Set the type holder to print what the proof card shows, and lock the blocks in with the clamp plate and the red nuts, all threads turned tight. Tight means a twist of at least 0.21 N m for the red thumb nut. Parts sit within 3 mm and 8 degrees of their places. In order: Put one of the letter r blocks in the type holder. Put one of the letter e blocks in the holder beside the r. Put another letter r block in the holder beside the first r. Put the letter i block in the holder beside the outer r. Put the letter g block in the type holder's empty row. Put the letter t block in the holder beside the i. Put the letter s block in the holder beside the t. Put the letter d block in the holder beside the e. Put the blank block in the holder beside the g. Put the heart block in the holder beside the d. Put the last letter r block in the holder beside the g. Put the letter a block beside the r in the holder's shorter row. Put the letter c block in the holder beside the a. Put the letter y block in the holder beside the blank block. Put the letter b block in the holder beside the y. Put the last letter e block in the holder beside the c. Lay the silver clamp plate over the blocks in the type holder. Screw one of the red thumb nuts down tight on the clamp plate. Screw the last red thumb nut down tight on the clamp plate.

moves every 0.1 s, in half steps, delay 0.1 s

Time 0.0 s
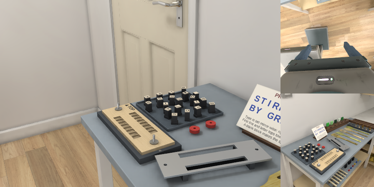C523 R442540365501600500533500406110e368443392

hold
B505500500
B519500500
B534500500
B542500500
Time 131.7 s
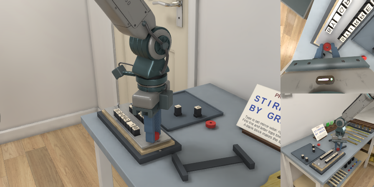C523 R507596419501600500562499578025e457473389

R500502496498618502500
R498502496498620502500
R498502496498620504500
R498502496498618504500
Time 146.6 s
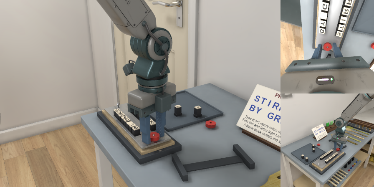C523 R507597419500600500559500581036e457473388

R500500500502424500500
R500500500500456500500
hold
hold
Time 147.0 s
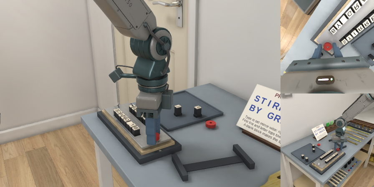C523 R507597418500600500526500597036e458475384

hold
R500500500500500500464
hold
hold
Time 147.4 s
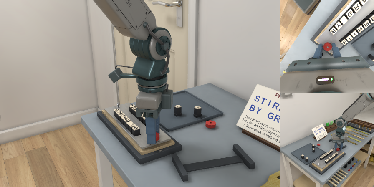C523 R507597419500600500526500597025e458475384

hold
R500500498500506500500
R500500498500530502500
R500500498500560502500
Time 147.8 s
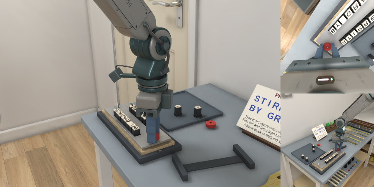C523 R507597419500600500540500592025e458475385

R498500498500592502500
R498502498498612502500
R498502498498620502500
R498502498498622502500
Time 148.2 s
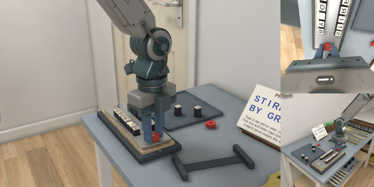C523 R507597419501600501589499545025e456472393

R498502496498622504500
R498502496498622504500
R498502496498622504500
R498502496498622504500
